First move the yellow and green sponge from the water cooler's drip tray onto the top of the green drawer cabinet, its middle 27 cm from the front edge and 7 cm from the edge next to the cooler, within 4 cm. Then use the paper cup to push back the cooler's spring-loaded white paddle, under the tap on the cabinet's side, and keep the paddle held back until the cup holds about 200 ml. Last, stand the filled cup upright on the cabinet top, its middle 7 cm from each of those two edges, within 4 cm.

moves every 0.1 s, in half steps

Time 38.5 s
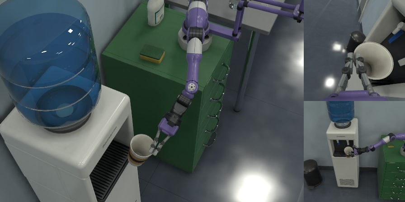C553 R500819436444540427417465544004

R479522497494522501500
R458514515496520501500
R439506524500518500500
R429502527500516500500
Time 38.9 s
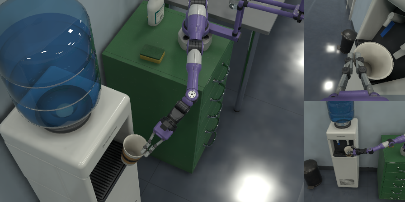C553 R491822438434539436425466557004

R434500529500514500500
R445500525500510500500
R459500521500508500500
R468500515500506500500
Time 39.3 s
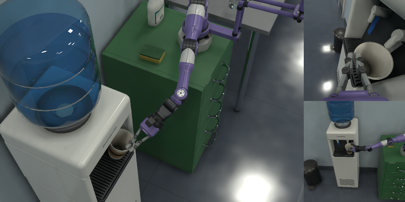C553 R479822444429539441430466563004

R474500512500506500500
R476500514500506500500
R483500511
R491500505
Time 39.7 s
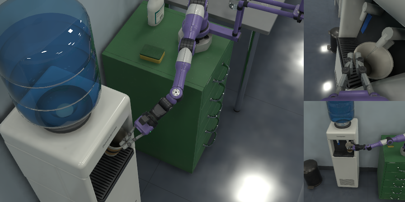C553 R474822446427539444432466565004

hold
R500500500500502500500
R500500500
hold
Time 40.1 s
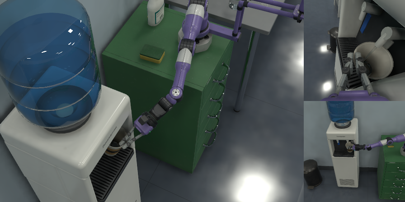C553 R474822447426539445433466566004

hold
hold
hold
hold
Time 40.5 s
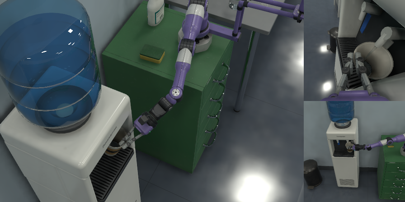C553 R474822447426539445433466566004

hold
hold
hold
hold
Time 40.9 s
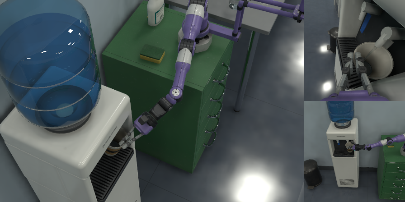C553 R474822447426539445433466566004

hold
hold
hold
hold
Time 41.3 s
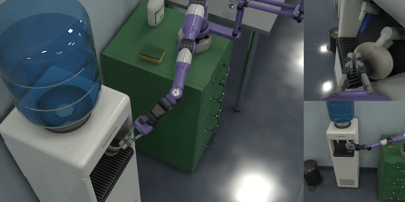C553 R474822447426539445433466566004

hold
hold
hold
hold
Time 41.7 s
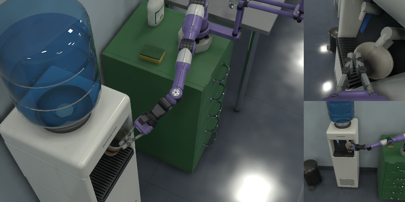C553 R474822447426539445433466566004

hold
hold
hold
hold
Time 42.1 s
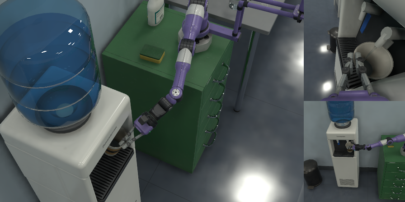C553 R474822447426539445433466566004

hold
hold
hold
hold
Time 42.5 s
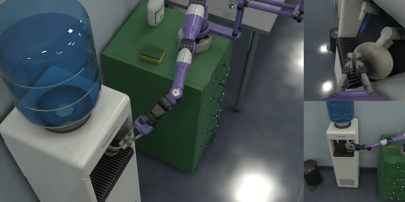C553 R474822447426539445433466566004

hold
hold
hold
hold
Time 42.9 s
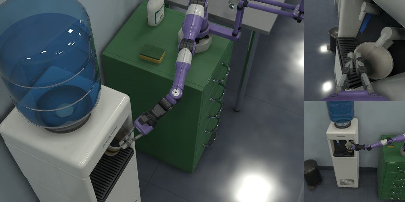C553 R474822447426539445433466566004

hold
hold
hold
hold
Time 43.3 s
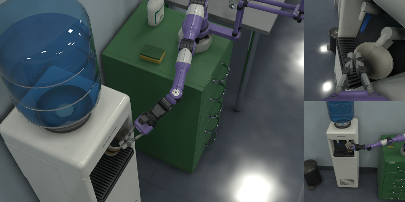C553 R474822447426539445433466566004

hold
hold
hold
hold
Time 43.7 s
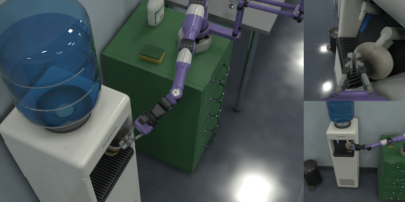C553 R474822447426539445433466566004

hold
hold
hold
hold
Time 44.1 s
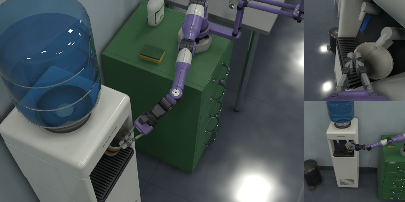C553 R474822447426539445433466566004

hold
hold
hold
hold
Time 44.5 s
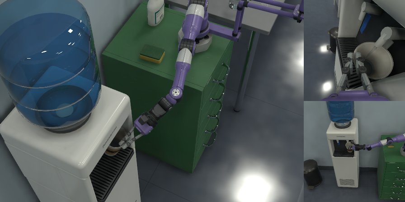C553 R474822447426539445433466566004

hold
hold
hold
hold
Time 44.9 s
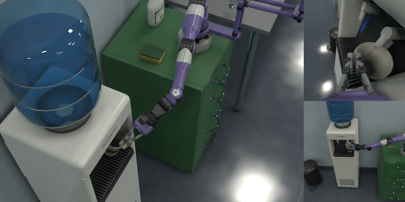C553 R474822447426539445433466566004

hold
hold
hold
hold
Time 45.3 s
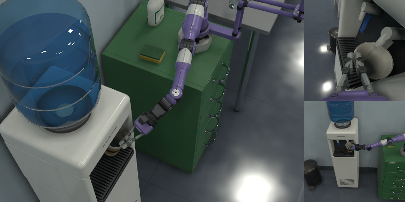C553 R474822447426539445433466566004

hold
hold
hold
hold
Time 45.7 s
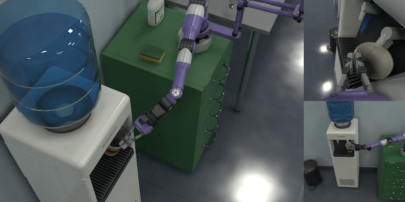C553 R474822447426539445433466566004

hold
hold
hold
hold
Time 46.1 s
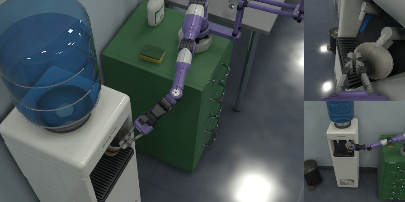C553 R474822447426539445433466566004

hold
hold
hold
hold
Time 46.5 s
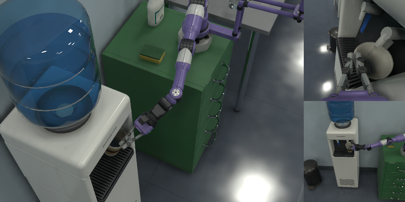C553 R474822447426539445433466566004

hold
hold
hold
hold
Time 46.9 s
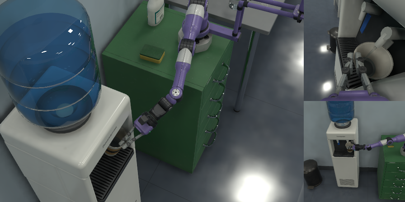C553 R474822447426539445433466566004

hold
hold
hold
hold
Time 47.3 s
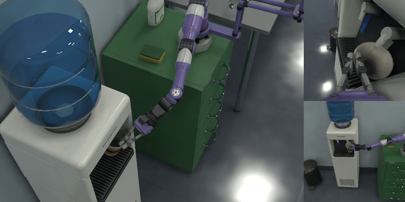C553 R474822447426539445433466566004

hold
hold
hold
hold
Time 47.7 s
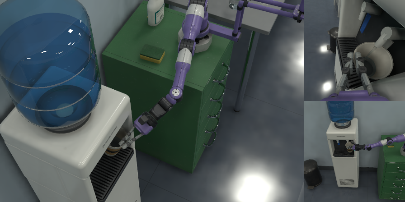C553 R474822447426539445433466566004

hold
hold
hold
hold
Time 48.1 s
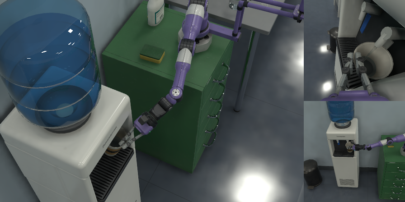C553 R474822447426539445433466566004

hold
hold
hold
hold
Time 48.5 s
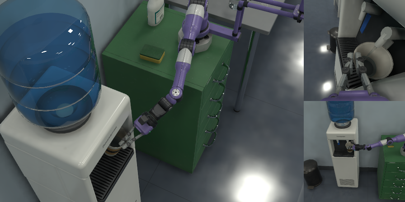C553 R474822447426539445433466566004

hold
hold
hold
hold
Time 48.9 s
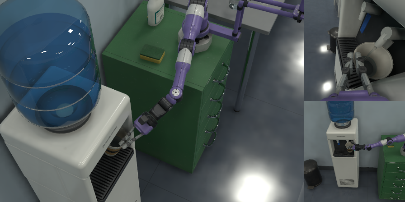C553 R474822447426539445433466566004

hold
hold
hold
hold
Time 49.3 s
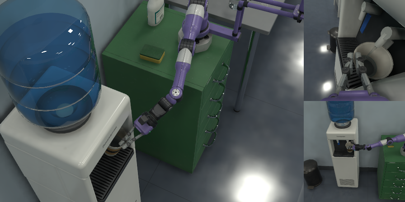C553 R474822447426539445433466566004

hold
hold
hold
hold
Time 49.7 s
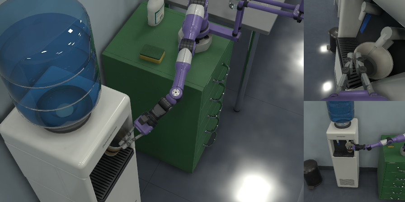C553 R474822447426539445433466566004

hold
hold
hold
hold
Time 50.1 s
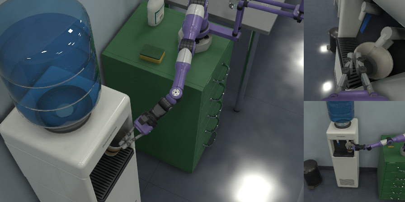C553 R474822447426539445433466566004

hold
hold
hold
hold
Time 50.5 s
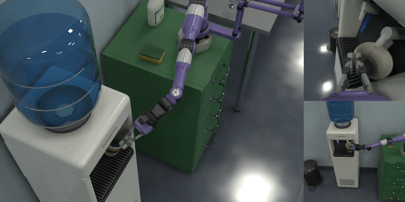C553 R474822447426539445433466566004

hold
hold
hold
hold
